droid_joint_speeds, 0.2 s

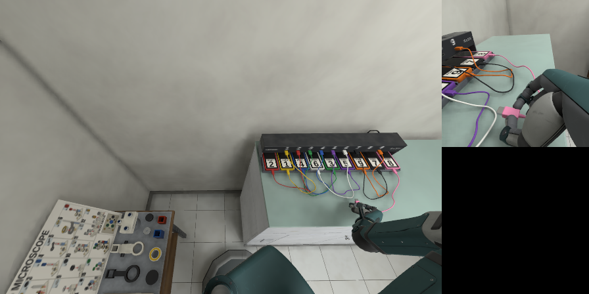R joints -8 49 124 -49 60, 604 117 40, 42 59 -70, 82 -58 0, 4, tips 19 33 107, 19 60 108, 7 45 62. Torso joints 863. Base. Head 60 55. Camera -24 236 784, 29 50 -82, 87 -50 0

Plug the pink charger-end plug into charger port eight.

[-0.05, 0.01, -0.39, 0.42, -0.05, 1.00, 0.000, 0.000, 0.000, 0.000, 0.000, 0.000, 0.000, 0.000, 0.000, 0.000, 0.000, 0.000, 0.00, 0.00, 0.00]
